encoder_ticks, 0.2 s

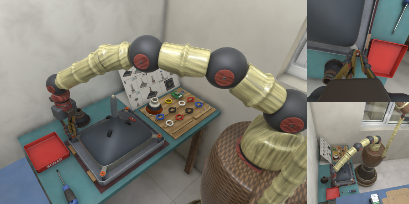R joints -21 64 16 45 0 55 -163, 779 287 70, 0 0 -100, -6 100 0, 13. Torso joints 227. Base. Camera 81 609 834, 45 -63 -63, -79 -61 5
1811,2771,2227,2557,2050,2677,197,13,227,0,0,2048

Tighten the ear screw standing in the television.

1811,2772,2227,2557,2051,2677,199,0,227,0,0,2048
